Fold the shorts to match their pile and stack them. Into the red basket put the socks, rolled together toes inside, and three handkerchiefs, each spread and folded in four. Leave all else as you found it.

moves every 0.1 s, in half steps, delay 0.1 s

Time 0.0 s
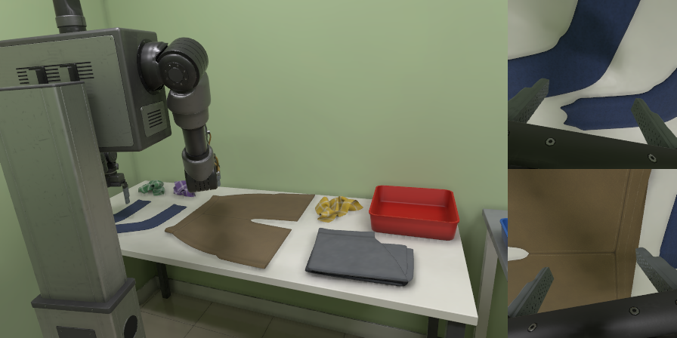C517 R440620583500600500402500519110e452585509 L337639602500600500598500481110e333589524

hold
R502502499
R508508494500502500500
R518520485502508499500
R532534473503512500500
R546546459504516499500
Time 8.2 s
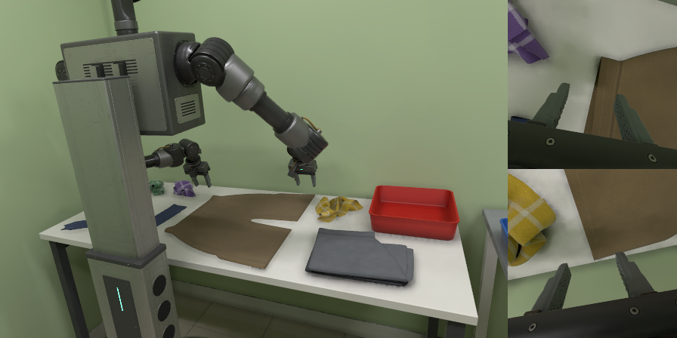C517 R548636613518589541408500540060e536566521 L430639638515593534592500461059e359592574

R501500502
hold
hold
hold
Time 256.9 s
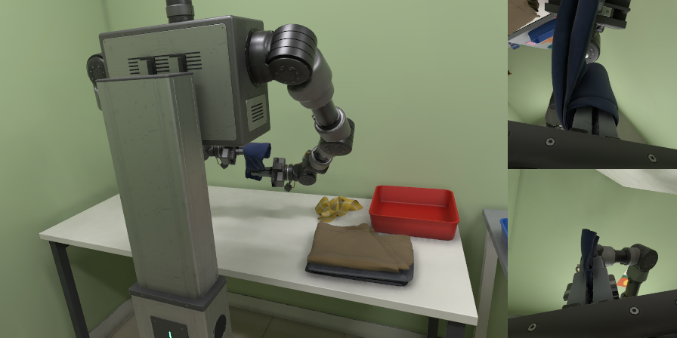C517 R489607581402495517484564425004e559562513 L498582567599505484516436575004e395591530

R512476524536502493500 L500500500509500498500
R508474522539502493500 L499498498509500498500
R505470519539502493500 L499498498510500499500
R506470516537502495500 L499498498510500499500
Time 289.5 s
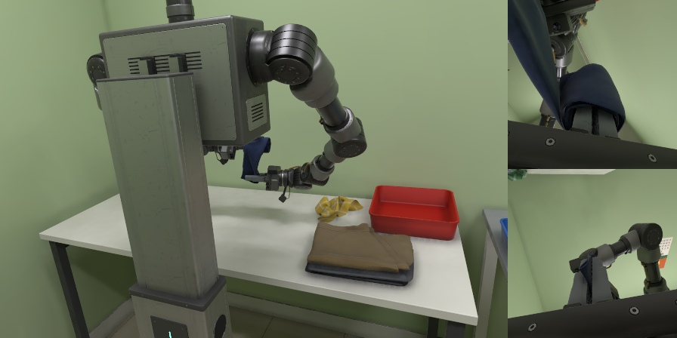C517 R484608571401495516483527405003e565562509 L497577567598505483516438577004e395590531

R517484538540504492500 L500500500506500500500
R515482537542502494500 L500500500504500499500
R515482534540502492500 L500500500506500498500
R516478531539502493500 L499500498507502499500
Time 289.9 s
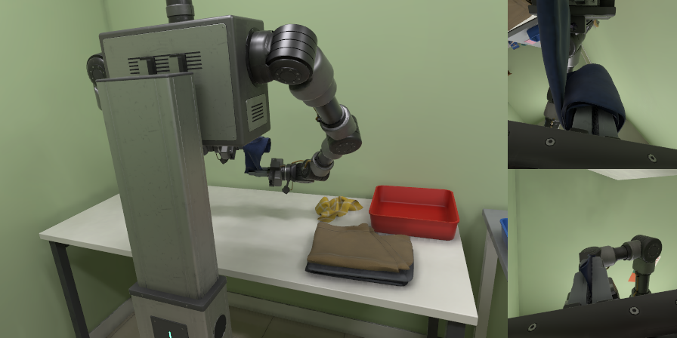C517 R487605578402495516483553417003e562560513 L498577567599505484516435574004e395590531

R516476531539502493500 L499498498509502498500
R513474528540502495500 L500498500509500498500
R513474528542502494500 L500500500509500498500
R511472525540502492500 L500500500510500499500
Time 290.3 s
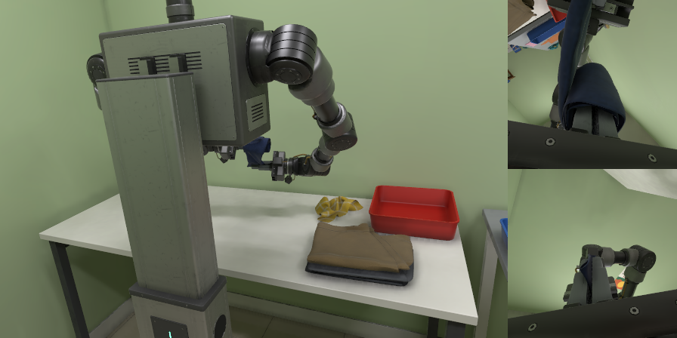C517 R490601583401495516485571432003e560559515 L498577567598505483516431571004e395590531

R508468522539502493500 L500500500510500499500
R507468520539504493500 L500500500509500498500
R505468519540504495500 L499500498509502498500
R506466516542502494500 L499500498509502498500
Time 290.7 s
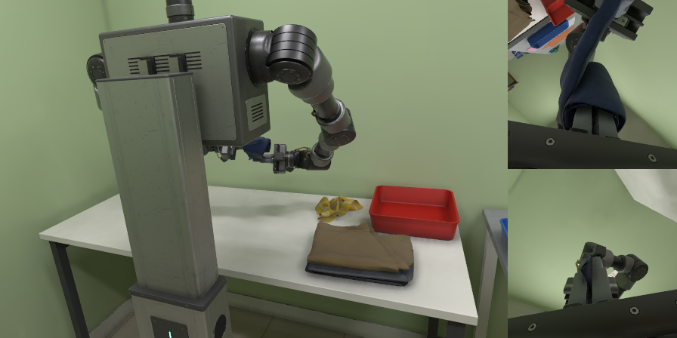C517 R491595588402495516488588454003e561555518 L498577567599505484515427566004e394590532

R505466512540502492500e500482513 L500500500510500499500
R505464512540502492500e504478515 L500500500512500498500
R503466510540502495500 L500500500513500497500
R504464507540502495500 L499500498514500498500
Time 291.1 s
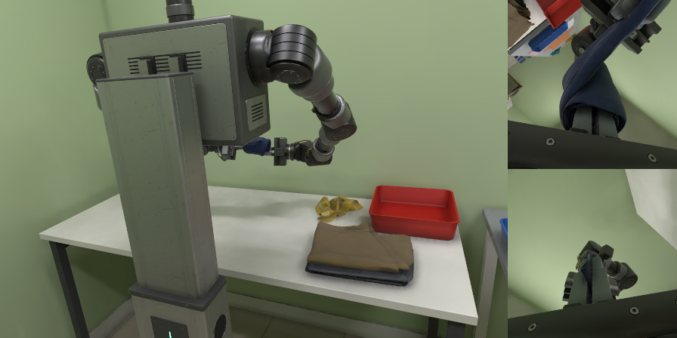C517 R492589591402495517492598480003e561552520 L498577567598505483514422561004e394590532

R503466503539502493500 L499500498514500498500
R504464502540502492500 L499498498514502498500
R503464500542502494500 L502500499513502497500
R503464497542502494500 L500500500514502498500
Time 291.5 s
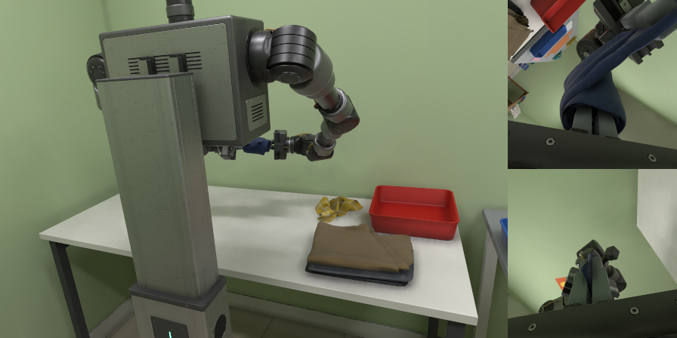C517 R493582592402495517496600507003e564547522 L497577567598505484513416553004e393590532

R502468493540502492500 L500500500514500498500
R502468493540502492500 L499498498514500498500
R501468492542502494500 L500500497513500497500
R501468489540502495500 L499500498516502497500
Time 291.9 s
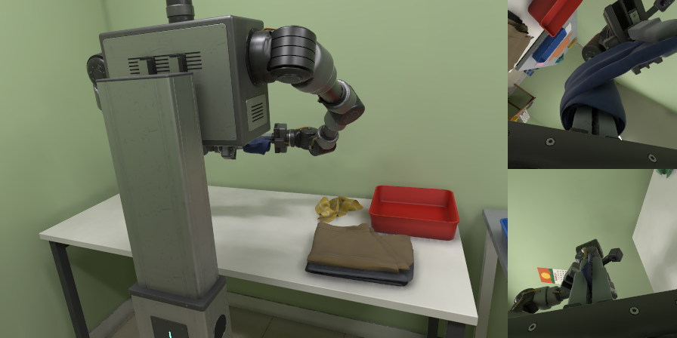C517 R493574591402495517502592538003e568538525 L498577567598506484512411543004e393589532

R500470487539502493500e524466501 L500500500516502497500
R500470487540502492500e530466496 L500500500519502497500
R500472484540500492500e532470491 L500500500519500497500
R500474482540502492500e531472490 L500500500520500496500
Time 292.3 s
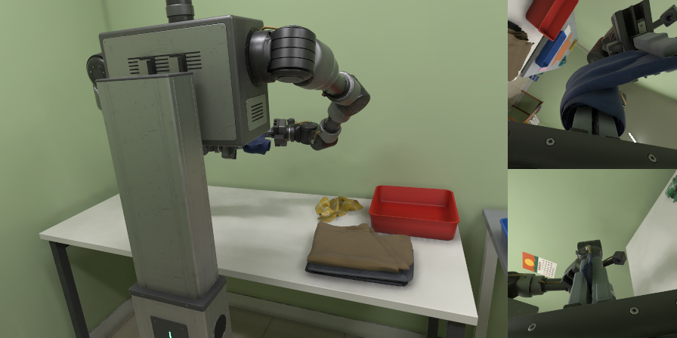C517 R493569589402495517506580559003e572533525 L498577567598505483511407534004e392589533

R500476482539502493500e528476490 L499500498517500496500
R500482487526500497500e518484493 L499500498512502498500
R499492496512500498500
hold
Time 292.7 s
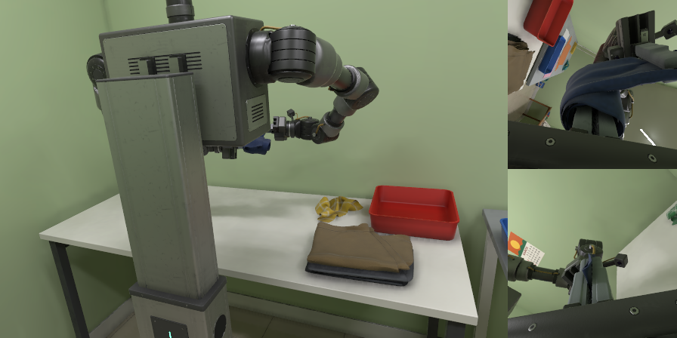C517 R493565586402495517510563577003e577528523 L498577567598505484509403523004e392589533

hold
hold
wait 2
R500496494509500498500 L500500500504500499500
R499492490516500497500 L500500500509500498500
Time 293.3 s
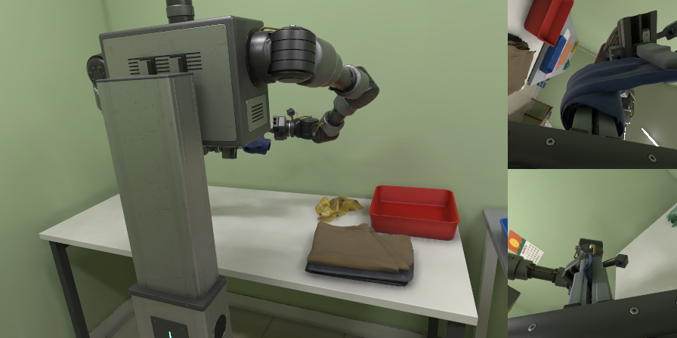C517 R493565586402495517510563577003e577528523 L498577567598505483509403523004e392589533

R500488487520500496500e515486493 L500500500509500498500
R500488487523500496500e514490491 L499500498510500499500
R500488487523502496500e515492490 L499500498510500499500
R498490488523502496500e514492491 L499500498512500498500
